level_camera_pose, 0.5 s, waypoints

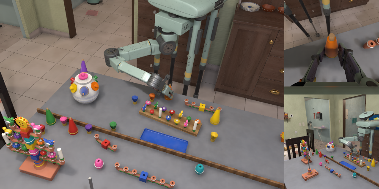R 193 1037 1192, 41 77 50, 78 0 -63, 40. Base. Camera 1085, 2 66 75, 100 -3 0
R548759548541577550578500437040 B500500500

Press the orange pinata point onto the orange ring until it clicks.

R546751547538578549575504434037
